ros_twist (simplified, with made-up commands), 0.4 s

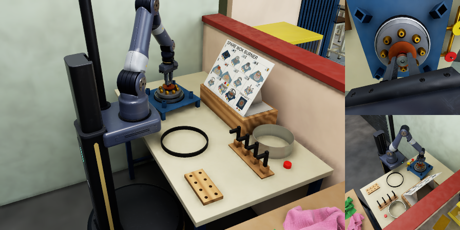R 379 254 155, 0 -1 -100, -94 -34 1, 24. Base. Camera -369 -1248 965, 39 76 -53, 88 -47 -2

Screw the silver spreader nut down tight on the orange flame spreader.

twist: {linear: {x: 0.000, y: 0.000, z: 0.000}, angular: {x: 0.01, y: -0.02, z: -1.95}}
gripper: {position: 0.000}
cmd_vel: {linear: {x: 0.000, y: 0.000}, angular: {z: 0.000}}
